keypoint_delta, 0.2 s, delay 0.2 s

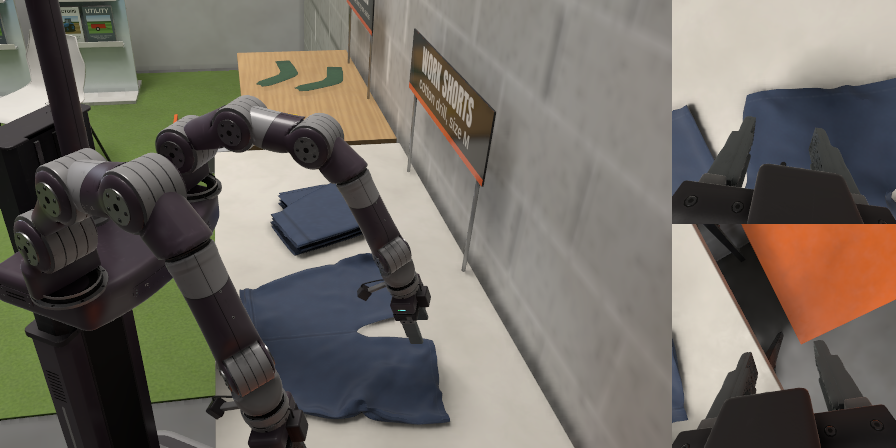R -47 847 609, 28 96 -3, -12 0 -99, 61. L 204 937 1039, 34 94 7, -26 17 -95, 58. Base. Camera 1857, 1 54 84, 100 -2 0

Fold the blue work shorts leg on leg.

R500543501 L501543500 B500500500
